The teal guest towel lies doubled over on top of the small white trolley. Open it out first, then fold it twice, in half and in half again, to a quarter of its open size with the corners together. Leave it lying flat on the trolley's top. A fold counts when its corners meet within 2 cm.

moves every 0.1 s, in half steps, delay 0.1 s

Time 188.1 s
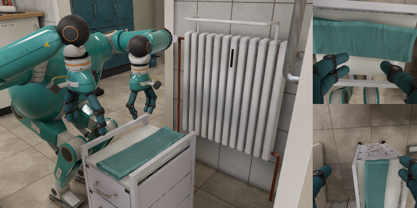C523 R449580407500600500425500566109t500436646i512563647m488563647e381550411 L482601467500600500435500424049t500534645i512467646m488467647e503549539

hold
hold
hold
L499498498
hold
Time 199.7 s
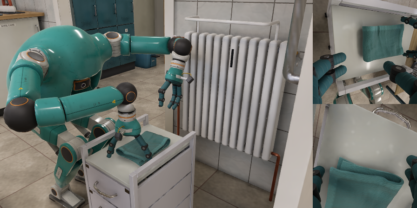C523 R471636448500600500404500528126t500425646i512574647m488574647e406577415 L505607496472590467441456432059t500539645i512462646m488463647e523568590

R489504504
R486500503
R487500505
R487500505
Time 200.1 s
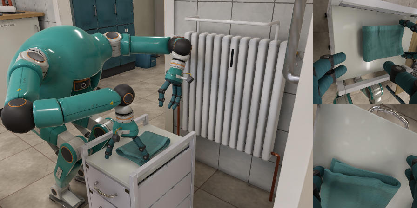C523 R469637450500600500404500528126t500425646i512574647m488574647e404577414 L505607496472590467441456432059t500539645i512462646m488463647e523568590

R489500504
hold
hold
hold
R502496492
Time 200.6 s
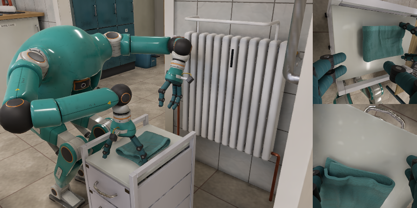C523 R467637450500600500404500528126t500425646i512574647m488574647e403577414 L506607496472590467441456432059t500539645i512462646m488463647e523568590

R505494484
R506486481
R502478483
R497462481
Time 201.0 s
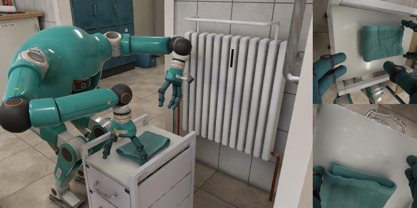C523 R468635448500600500404500528126t500425646i512574647m488574647e402576414 L505607496472590467441456432059t500539645i512462646m488463647e523568590

R494448481
R489438476500504500500
R485434472501510502500
R482428467501518502500
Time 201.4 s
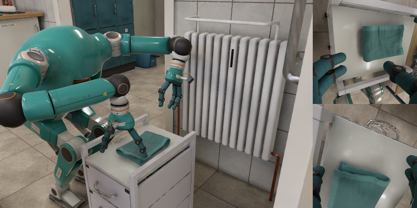C523 R466625443501600500404501529126t500425646i512574647m488574647e399571412 L505607496472590467441456432059t500539645i512462646m488463647e523568590

R480426463500522500500
R480432468500522500500
R483444473500520500500e480468497
R491468484498512501500e490480499
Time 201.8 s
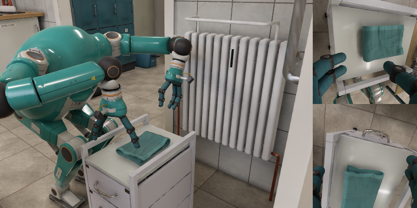C523 R462609436500600500410500543126t500425646i512574647m488574647e394563411 L505607496472590467441456432059t500539645i512462646m488463647e523568590

Re498490501
R500500500
hold
hold
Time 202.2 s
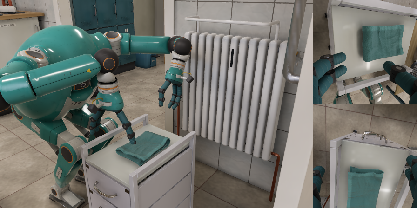C523 R461605434500600500412500548126t500425646i512574647m488574647e392560411 L505607496472590467441456432059t500539645i512462646m488463647e523567590

hold
hold
hold
hold
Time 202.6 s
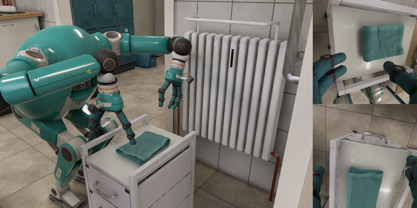C523 R461605434500600500412500548126t500425646i512574647m488574647e392560411 L505607496472590467441456432059t500539645i512462646m488463647e523567590

hold
hold
hold
hold
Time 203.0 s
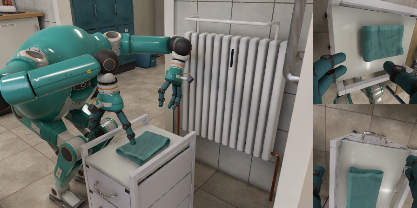C523 R461605434500600500412500548126t500425646i512574647m488574647e392560411 L505607496472590467441456432059t500539645i512462646m488463647e523567590

done
